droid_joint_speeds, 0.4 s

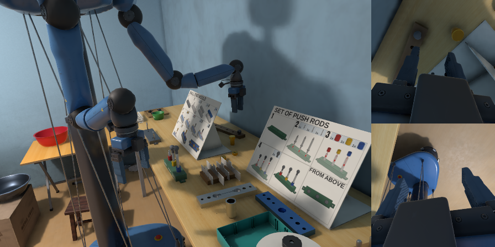R joints 25 -9 122 0 -113 -13, 340 -339 197, 0 0 -100, -22 -98 0, 94. L joints 24 23 80 0 -103 -46, 528 417 181, 0 -1 -100, -38 -93 1, 46. Torso joints 829. Base. Camera 781 -961 573, -36 88 -31, 93 34 -10

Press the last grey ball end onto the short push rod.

[0.00, 0.00, 0.01, 0.00, 0.00, 0.00, 0.00, 0.18, 0.11, -0.60, 0.00, 0.49, -0.18, 0.51, 0.000, 0.000, 0.000, 0.000]
